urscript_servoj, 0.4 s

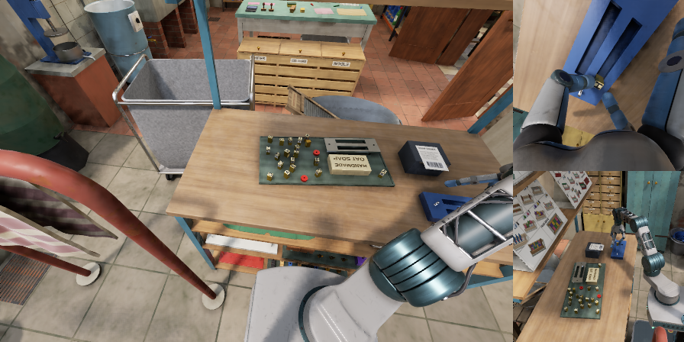R joints 49 4 39 67 0 74 -39, 456 -507 72, 0 0 -100, 97 -24 0, 24, tips 0 -21 157, 124 0 138, 0 22 158, -124 0 138. Torso joints 547. Base. Camera 14 174 651, 60 9 -79, 15 -99 0
servoj([0.8518, 0.0749, 0.6804, 1.1762, -0.0005, 1.2848, -0.6791])
rq_move(217)
set_thumb([0.000, -0.021, 0.157])
set_index([0.124, 0.000, 0.138])
set_middle([0.000, 0.022, 0.158])
set_ring([-0.124, 0.000, 0.138])
set_torso([0.547])
set_base([0.000, 0.000, 0.0000])

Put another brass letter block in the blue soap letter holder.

servoj([0.8127, 0.0746, 0.5770, 1.2243, 0.0004, 1.3385, -0.6136])
set_base([0.000, 0.000, -0.0003])
